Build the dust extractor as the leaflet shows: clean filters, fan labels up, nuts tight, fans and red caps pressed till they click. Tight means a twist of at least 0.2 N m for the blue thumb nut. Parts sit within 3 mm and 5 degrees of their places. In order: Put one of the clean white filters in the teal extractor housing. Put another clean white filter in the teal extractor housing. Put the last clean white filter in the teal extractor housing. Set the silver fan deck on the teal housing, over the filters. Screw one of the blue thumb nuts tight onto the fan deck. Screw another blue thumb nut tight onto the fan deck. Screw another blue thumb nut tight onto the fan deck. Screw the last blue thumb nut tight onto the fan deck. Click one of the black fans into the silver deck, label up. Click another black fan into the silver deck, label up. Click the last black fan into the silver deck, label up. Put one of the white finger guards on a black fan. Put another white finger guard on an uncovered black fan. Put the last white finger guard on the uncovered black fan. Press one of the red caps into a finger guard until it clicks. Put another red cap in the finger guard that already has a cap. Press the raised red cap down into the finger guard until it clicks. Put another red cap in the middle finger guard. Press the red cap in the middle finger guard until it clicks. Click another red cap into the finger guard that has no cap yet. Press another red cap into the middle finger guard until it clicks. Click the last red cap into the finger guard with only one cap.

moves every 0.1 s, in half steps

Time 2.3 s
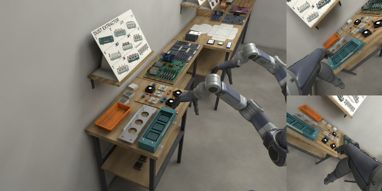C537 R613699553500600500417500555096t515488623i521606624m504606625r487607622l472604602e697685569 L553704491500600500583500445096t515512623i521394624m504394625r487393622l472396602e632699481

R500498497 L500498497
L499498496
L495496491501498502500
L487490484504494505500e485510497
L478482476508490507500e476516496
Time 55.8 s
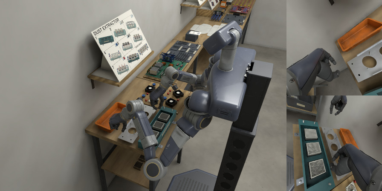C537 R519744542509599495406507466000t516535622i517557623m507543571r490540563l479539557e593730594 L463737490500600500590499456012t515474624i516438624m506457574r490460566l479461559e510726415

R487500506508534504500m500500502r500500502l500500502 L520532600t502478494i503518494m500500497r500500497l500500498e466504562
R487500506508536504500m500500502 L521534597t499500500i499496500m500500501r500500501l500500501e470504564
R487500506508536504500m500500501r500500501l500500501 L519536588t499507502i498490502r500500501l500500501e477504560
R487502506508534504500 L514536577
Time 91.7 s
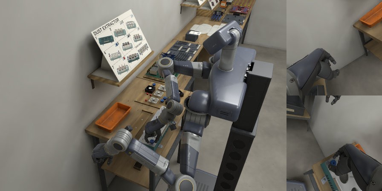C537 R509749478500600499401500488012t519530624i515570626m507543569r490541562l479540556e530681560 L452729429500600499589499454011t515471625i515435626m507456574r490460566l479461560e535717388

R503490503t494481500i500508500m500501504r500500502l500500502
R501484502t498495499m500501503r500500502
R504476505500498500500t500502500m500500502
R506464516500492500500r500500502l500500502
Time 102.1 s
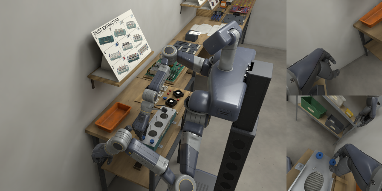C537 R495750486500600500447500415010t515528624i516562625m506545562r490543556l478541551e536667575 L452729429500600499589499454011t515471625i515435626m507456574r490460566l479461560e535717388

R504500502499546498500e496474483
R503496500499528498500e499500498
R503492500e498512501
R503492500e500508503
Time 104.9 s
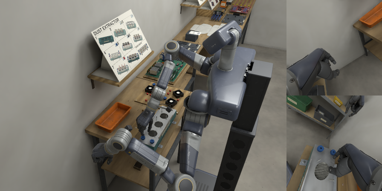C537 R501750495500600500430500429016t515523624i515566625m507543574r490540566l479539559e540664581 L452729429500600499589499454011t515471625i515435626m507456574r490460566l479461560e535717388

R521500438
R496502454i499509502
R476502484i499508502
R476500518i500504501e503490503
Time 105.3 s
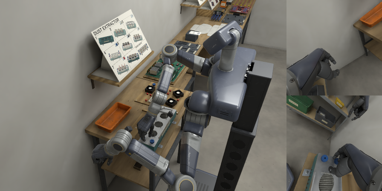C537 R500750485500600500430500428017t515523624i515568625m507543574r490540566l479539559e536667574 L452729428500600500589499455011t515471625i515435626m507456574r490460566l479461560e535717388

R482498544
R492498556
R508502553i499491499
R528502521i500487499
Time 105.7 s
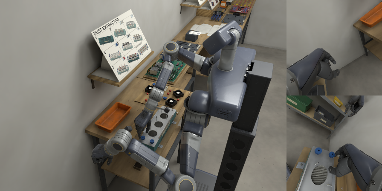C537 R498750494500600500430500428021t515523624i514576626m507543574r490540566l479539559e540665581 L452729429500600499589499455011t515471625i515435626m507456574r490460566l479461560e535717388

R536500484i501489498e495498491
R530498455i501493499
R521498438
R497502456i499507502
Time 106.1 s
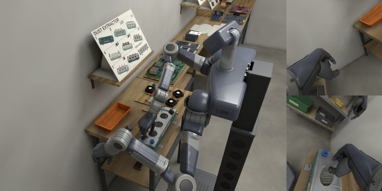C537 R503750488500600500430500428014t515523624i516562624m507543574r490540566l479539559e537666577 L452729429500600499589499454011t515471625i515435626m507456574r490460566l479461560e535717388

R476502486i499506501
R474498519i500505501
R480498542i500505501
R489500559e521484535
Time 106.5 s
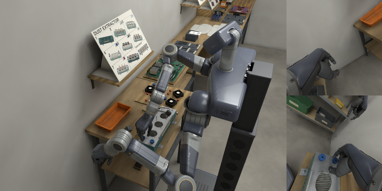C537 R499750488500600499431500428021t515523624i516576626m507543574r490540566l479539559e537666577 L452729428500600500589499455011t515471625i515435626m507456574r490460566l479461560e535717388

R504502559i499494499
R526502525i500488498
R536500484i501489498
R531498453i501493499
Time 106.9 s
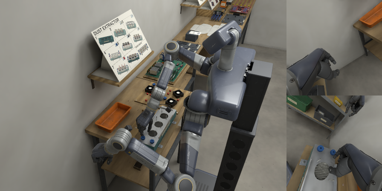C537 R500751495500600500430500429017t515523624i515568624m507543574r490540566l479539559e540665581 L452729429500600499589499454011t515471625i515435626m507456574r490460566l479461560e535717388

R525498436
R497502453i499507502
R475502482i499506501e488498476
R467498501i499504501e495490488
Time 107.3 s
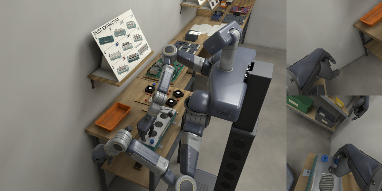C537 R500751485500600500430500428016t515523624i515566625m507543574r490540566l479539559e536667574 L452729428500600500589499455011t515471625i515435626m507456574r490460566l479461560e535717388

R469496510i500503501
R482496507
Ri500501500
hold
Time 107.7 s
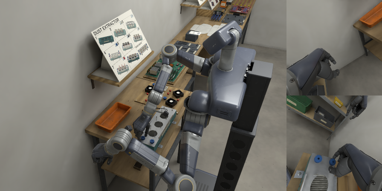C537 R496750486500600500430500428018t515523624i515569626m507543574r490540566l479539559e536666574 L452729429500600499589499454011t515471625i515435626m507456574r490460566l479461560e535717388

hold
R510502518
R516502538
R517502548e522492539
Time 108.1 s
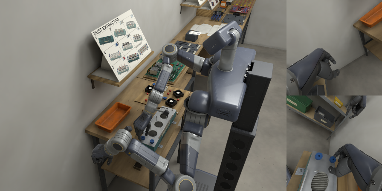C537 R497750489500600500430500428021t515523624i515575626m507543574r490540566l479539559e538666577 L452729428500600500589499455011t515471625i515435626m507456574r490460566l479461560e535717388

R518502547i500494499e520488530
R528502518i501490499
R534500482i501491499
R529500453
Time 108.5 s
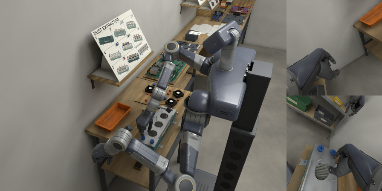C537 R500751495500600500430500429018t515523624i514570625m507543574r490540566l479539559e540665581 L452729429500600499589499454011t515471625i515435626m507456574r490460566l479461560e535717388

R521500438i501500500
R496502454i499509502
R476502484i500508502
R474500519i499504501e503490503
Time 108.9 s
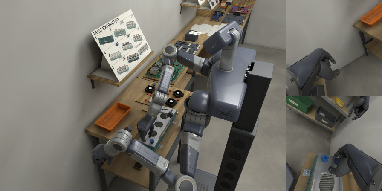C537 R500751485500600500430500428017t515523624i515568625m507543574r490540566l479539559e536668575 L452729428500600500589499455011t515471625i515435626m507456574r490460566l479461560e535717388

R482498544e513486523
R493498555e520492533
R509500555i499492499e523490538
R526500522i501487498
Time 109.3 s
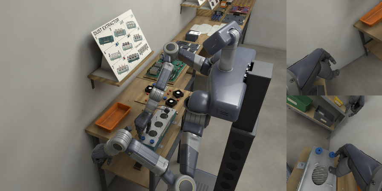C537 R498751493500600500430500428023t515523624i513579626m507543574r490540566l479539559e540665581 L452729428500600499589499455011t515471625i515435626m507456574r490460566l479461560e535717388

R534500482i502489498
R529500453
R521500438
R496502457i499509502
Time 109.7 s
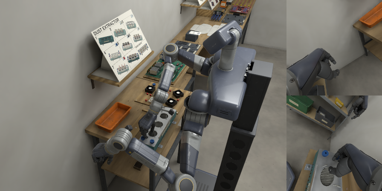C537 R503751488500600500430500428014t515523624i516562624m507543574r490540566l479539559e537668577 L452729429500600499589499454011t515471625i515435626m507456574r490460566l479461560e535717388

R477502485i499507502e489496478
R474498519
R480498542
R492500556i499500500
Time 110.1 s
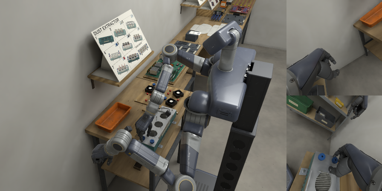C537 R499751487500600499431500428020t515523624i516574626m507543574r490540566l479539559e537667577 L452729428500600500589499455011t515471625i515435626m507456574r490460566l479461560e535717388

R509502555i499492499
R526500522i501487499e511492517
R536498484i501489498
R530500455i501493499
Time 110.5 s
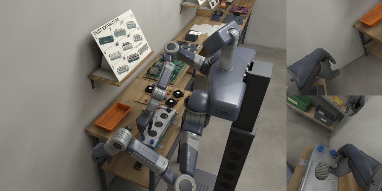C537 R501751495500600500430500429016t515523624i515566625m507543574r490540566l479539559e540666581 L452729429500600499589499454011t515471625i515435626m507456574r490460566l479461560e535717388

R521500438
R496500454i499508502
R476500484i500507501
R474500519i500505501e503492503
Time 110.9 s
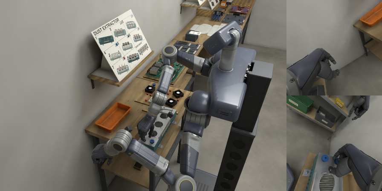C537 R500751485500600500430500428016t515523624i515566625m507543574r490540566l479539559e536668575 L452729428500600500589499455011t515471625i515435626m507456574r490460566l479461560e535717388

R479498538e511490520
R480498519i499501500e501496502
R484498490501498502500e491494479
R494498484501480502500i499494499e492490481
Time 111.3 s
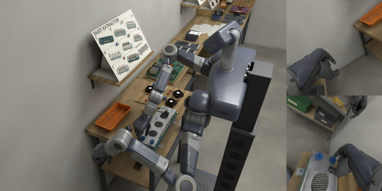C537 R496751488500600500431500428019t515523624i515573626m507543574r490540566l479539559e536667574 L452729429500600499589499455011t515471625i515435626m507456574r490460566l479461560e535717388

R501498492500462500500e499504498
R502498499500452500500i500499500
R503498500500446500500e507590528 Le500500500
R504498502500444500500
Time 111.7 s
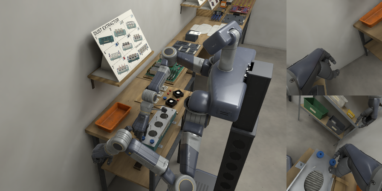C537 R496751486500600501459501409018t515523624i515569625m507543574r490540566l479539559e537675577 L452729429500600499589499455011t515471625i515435626m507456574r490460566l479461560e535717388

R503500503498462501500
hold
hold
hold
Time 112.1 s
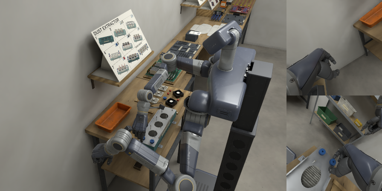C537 R496751486500600500475500403018t515523624i515569625m507543574r490540566l479539559e537682578 L452729429500600499589499454011t515471625i515435626m507456574r490460566l479461560e535717388

R503498500t500504500i500497500
R503498500500498500500t500505500i500495500
R503496500t500505500i500495500
Rt500505500i500495500
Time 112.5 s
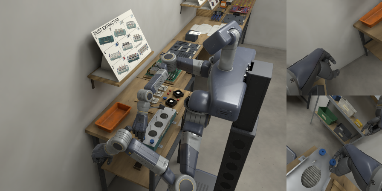C537 R496751486500600500476500403012t515527624i515566626m507543574r490540566l479539559e537682578 L452729429500600499589499455011t515471625i515435626m507456574r490460566l479461560e535717388

Rt501500500i500497500
Rt501511497i501489497m500500499r500500499l500500499
Rt503523492i504477491m500500497r500500497l500500497
R503500500500508500500t504534486i506468485
R503498500500518500500t504532486m500500497r500500497l501501497
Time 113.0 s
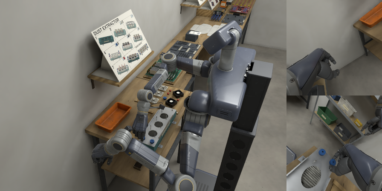C537 R496751486500600500474500404009t515529624i516563625m507543572r490540563l478539557e537682578 L452729429500600499589499455011t515471625i515435626m507456574r490460566l479461560e535717388

R503498500501522502500t504533486m500500497r500500497l501501498
R501498502501524502500t503527490i504475490m500500497l501501498
R501498502500524500500t502518494i502483494m500500497r500500497l500500498
R501498502498522501500t504518494m500500497l500500498
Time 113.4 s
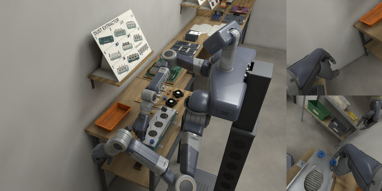C537 R496751486500600500457500410009t513530624i515563625m507543568r490540560l479541554e537676578 L452729429500600499589499455011t515471625i515435626m507456574r490460566l479461560e535717388

R501498502498522501500m500500497r500501497l500500498
R503498500500524500500t504516496i502486496m500500497l500501498
R503498500500524500500t505517495i502484495m500500497r499501498
R503498500500524500500t506521493i503481493m500501498r499501498l500501499
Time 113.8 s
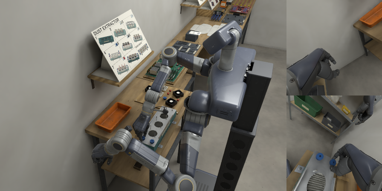C537 R496751486500600500442500418009t512529624i516563625m507543564r490541557l479541552e537671576 L452729429500600499589499455011t515471625i515435626m507456574r490460566l479461560e535717388

R503498500500524500500t507525491i503478491
R503498500500522500500t508528490i504475490m500501499r500501499e495488488
R503498500500522500500t509531488i505472488r500502499
R503498500500524500500t510533486i506470486
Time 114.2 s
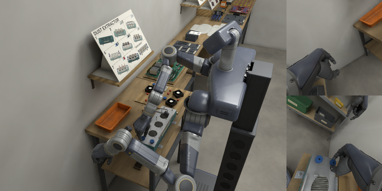C537 R496751486500600500429500429009t511530624i516562625m507545563r490542556l478542551e536669574 L452729429500600499589499455011t515471625i515435626m507456574r490460566l479461560e535717388

R503498500500524500500
R503498500500524500500
R503498500501524502500t512533486
R503498500501524502500
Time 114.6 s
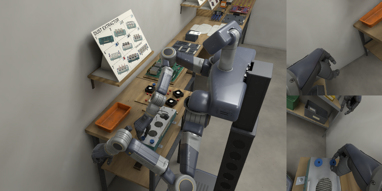C537 R496751486500600500418500443008t510530624i516562625m507545563r490543556l478542551e535671573 L452729429500600499589499455011t515471625i515435626m507456574r490460566l479461560e535717388

R501498502500522500500e494502487
R501498502500522500500
R503498500500524500500t514533485
R503498500500524500500
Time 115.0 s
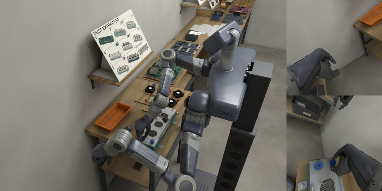C537 R496751486500600500409500458008t510530624i516562625m507545563r490543556l478542551e534672570 L452729429500600499589499455011t515471625i515435626m507456574r490460566l479461560e535717388

R501498502500524500500
R501498502500524500500e492500478
R503498500501524502500
R503498500501524502500t516533486i505471487
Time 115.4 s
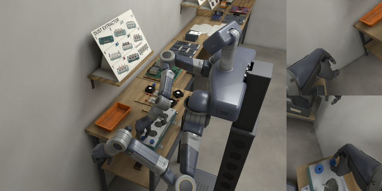C537 R496751486499600500403499474008t510530624i516562625m507545563r490543556l478542551e532673567 L452729429500600499589499455011t515471625i515435626m507456574r490460566l479461560e535717388

R503498500500524500500
R503498503500524500500
R503498503500524500500t517534485
R504498502502524499500
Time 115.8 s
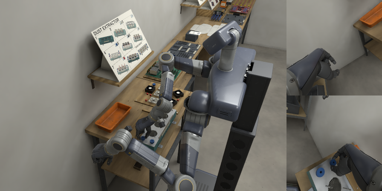C537 R496751486499600500400499491008t509530624i516562625m507545563r490543556l478542551e531675563 L452729429500600499589499455011t515471625i515435626m507456574r490460566l479461560e535717388

R504498502502524499500e493500472
R501498502500524500500t518534485i505471487
R503498503500526500500
R504498502500526500500t520534485i505472487
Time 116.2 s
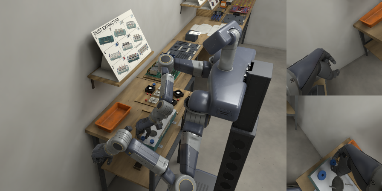C537 R496751486500600500400500508008t509530624i516562625m507545563r490543556l478542551e530676559 L452729429500600499589499455011t515471625i515435626m507456574r490460566l479461560e535717388

R503498500500524500500
R504498502500524500500
R504498502500526500500e494500474
R504498502500526500500t521534484
